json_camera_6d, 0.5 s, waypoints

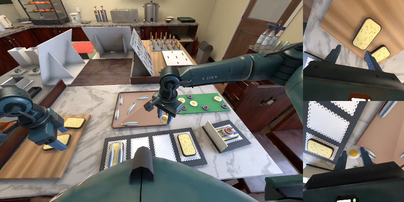R 59 77 483, 1 71 71, -76 -46 46, 41. L -351 147 423, 1 70 72, -49 -62 61, 74. Base. Camera 468, 0 -71 -71
{"right": {"position": [0.059, 0.077, 0.483], "rotation": [-0.649, 0.543, -0.533, -0.761, -0.455, 0.462], "gripper": 0.041}, "left": {"position": [-0.351, 0.147, 0.423], "rotation": [-0.873, 0.356, -0.333, -0.488, -0.622, 0.613], "gripper": 0.074}, "base": [0.000, 0.000, 0.000]}

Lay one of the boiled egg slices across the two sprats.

{"right": {"position": [-0.068, 0.138, 0.422], "rotation": [-0.649, 0.534, -0.542, -0.761, -0.460, 0.458], "gripper": 0.037}, "left": {"position": [-0.402, 0.146, 0.430], "rotation": [-0.973, 0.172, -0.152, -0.229, -0.697, 0.679], "gripper": 0.074}, "base": [0.000, 0.000, 0.000]}
